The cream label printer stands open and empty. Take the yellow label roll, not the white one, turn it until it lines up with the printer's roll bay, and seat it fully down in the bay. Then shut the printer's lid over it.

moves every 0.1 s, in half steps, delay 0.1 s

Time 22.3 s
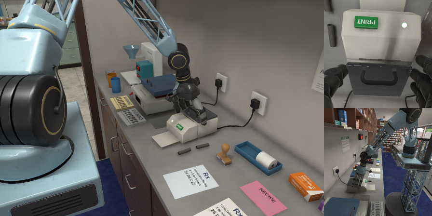C528 R535626482526595515451499587120t500430678i530580678m500573680r470581679e445473448

R494500503
R494482501t500499501i500502500m500501500r500502500
R492460497i500502500m500502500r500502500
R484436488502500502500t500496501i500505500m500506500r500505500
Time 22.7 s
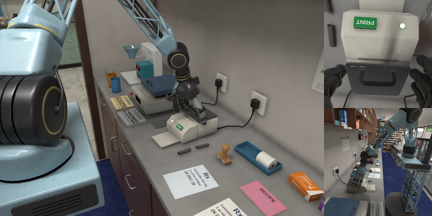C528 R534623483525595516450499587125t500426678i530582678m500574680r470583678e443471447

R475422479502500504500t500490500i500508500m500510499r500506500
R468416468505500505500t500483498i500506500m500512499r500506500
R459422461505500505500i500504500m500511499e475428427
R459432461505500505500t500491498e481432428
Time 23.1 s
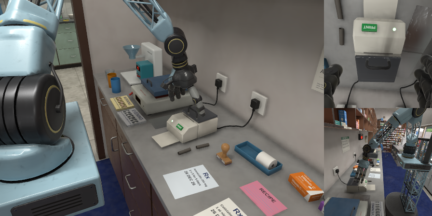C528 R527607477522596519450495587152t500412678i530590678m500588679r470590678e437458435

R466444466505500505500t500496499e480446438
R475460475t500498499
R482476482502500502500
R491488491500500502500
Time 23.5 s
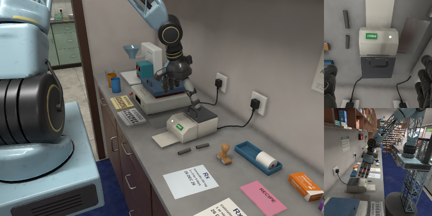C528 R522598472520595522450491586152t500408676i530590678m500591678r470590678e434449425

hold
Rt500499500
hold
hold
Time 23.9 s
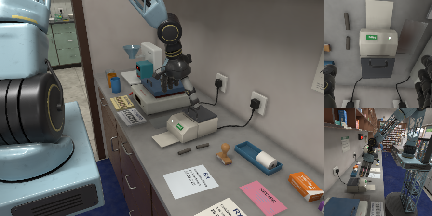C528 R521598471520596522450491586152t500407676i530590678m500590678r470590678e434449424

hold
hold
hold
hold
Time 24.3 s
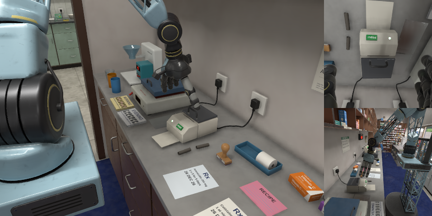C528 R521598471520596522450491586152t500407676i530590678m500590678r470590678e433449424

hold
hold
hold
hold
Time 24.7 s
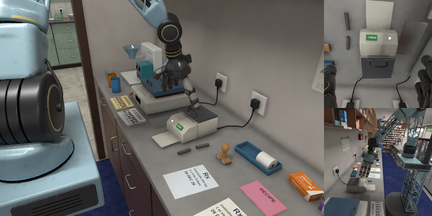C528 R521598471520596522450491586152t500407676i530590678m500590678r470590678e433449424

done
